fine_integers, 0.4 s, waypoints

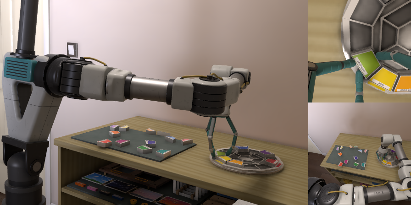R 528 -446 30, 0 0 -100, -48 -88 0, 34, tips 0 -14 199, 36 21 200, -13 7 199. Base. Camera -776 -1072 494, 80 56 -19, 58 -81 4
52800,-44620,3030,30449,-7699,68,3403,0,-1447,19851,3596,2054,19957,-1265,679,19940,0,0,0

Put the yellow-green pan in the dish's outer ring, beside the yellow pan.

52808,-44608,3055,30538,-7579,-24,4812,0,-2115,19844,4425,2571,19960,-1818,1016,19876,-8,-59,1
